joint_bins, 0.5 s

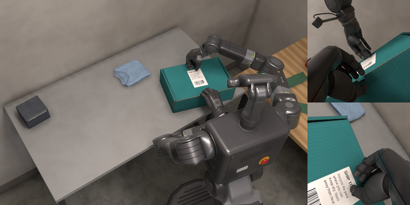R joints 77 29 -68 84 65 -78 20, 564 -98 123, -15 -9 -99, 85 50 -17, 15, tips 15 33 124, 22 64 126, 4 61 125, -13 61 122, -27 63 109. L joints 38 4 -88 118 -48 -100 71, 375 -90 108, 72 -5 -69, -69 5 -72, 17, tips 15 -31 124, 21 -62 125, 4 -63 125, -12 -63 122, -28 -65 109. Torso joints 285. Base. Camera -538 655 1560, 54 -26 -80, -39 -92 3

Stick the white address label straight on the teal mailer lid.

126 132 129 138 126 126 136 37 128 128 128 128 122 127 128 128 128 128 128 128 128 128 128 123 131 122 121 127 140 137 44 128 128 128 128 128 128 128 128 128 128 128 128 128 128 128 128 128 128 128
